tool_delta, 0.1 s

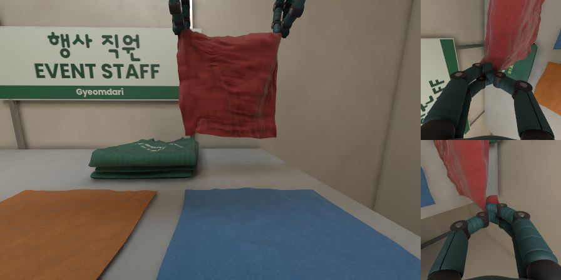R 167 -203 361, 0 77 64, 0 -64 77, 0, tips 0 1 141, 12 -1 143, -12 2 144. L -67 -206 357, 0 76 65, 0 65 -76, 0, tips 0 -1 141, 12 -3 146, -12 3 142. Base. Head 0 9. Camera 958, 0 15 99, 100 0 0

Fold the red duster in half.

R500500500t500516490i500488493m500485492 L500500500t500486491i500517491m500508495 B497509500 E499500
